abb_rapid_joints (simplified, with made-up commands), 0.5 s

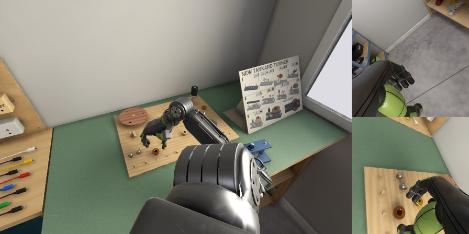R joints -26 33 50 120 60 -83 -21, 285 -483 62, -2 -1 -100, 100 9 -2, 53, tips 15 13 125, 24 80 125, 6 81 125, -10 40 66, -21 39 60. L joints -47 58 92 132 68 -109 41, 222 533 284, 1 1 -100, -71 -71 -1, 41, tips 15 -19 124, 21 -75 125, 4 -75 125, -13 -75 121, -28 -76 109. Torso joints 467. Base. Head -70 40. Camera 49 -80 596, 26 -72 -64, -94 -34 0
T_ROB_R: MoveAbsJ [-26.3,33.0,50.1,120.0,60.2,-83.3,-21.4], v10, fine, tool0;
T_ROB_R: g_MoveTo 52.7;
T_ROB_R: Set_thumb [14.6,12.9,124.6];
T_ROB_R: Set_index [23.7,80.5,125.3];
T_ROB_R: Set_middle [6.3,80.6,125.4];
T_ROB_R: Set_ring [-9.8,40.4,66.2];
T_ROB_R: Set_little [-21.1,39.2,59.5];
T_ROB_L: MoveAbsJ [-47.4,58.2,92.4,131.8,67.7,-108.6,40.9], v10, fine, tool0;
T_ROB_L: g_MoveTo 40.5;
T_ROB_L: Set_thumb [15.2,-19.1,124.1];
T_ROB_L: Set_index [20.8,-74.6,125.2];
T_ROB_L: Set_middle [3.9,-74.7,124.7];
T_ROB_L: Set_ring [-12.7,-74.8,121.4];
T_ROB_L: Set_little [-28.0,-76.5,109.0];
Set_torso [467.2];
Set_base [0.0,0.0,0.0];
Set_head [-69.9,40.0];

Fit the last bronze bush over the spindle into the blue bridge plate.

T_ROB_R: MoveAbsJ [-26.0,32.2,48.7,118.6,59.8,-81.4,-23.2], v30, fine, tool0;
T_ROB_R: g_MoveTo 51.0;
T_ROB_R: Set_thumb [14.6,15.4,124.6];
T_ROB_R: Set_index [23.7,77.9,125.3];
T_ROB_R: Set_middle [6.3,78.0,125.4];
T_ROB_R: Set_ring [-9.9,40.6,66.1];
T_ROB_R: Set_little [-20.8,39.2,59.6];
T_ROB_L: g_MoveTo 40.4;
T_ROB_L: Set_thumb [15.2,-19.2,124.1];
T_ROB_L: Set_index [21.1,-74.8,125.0];
T_ROB_L: Set_ring [-12.5,-74.6,121.1];
T_ROB_L: Set_little [-27.9,-76.5,109.0];
Set_base [-0.1,-0.1,0.0];
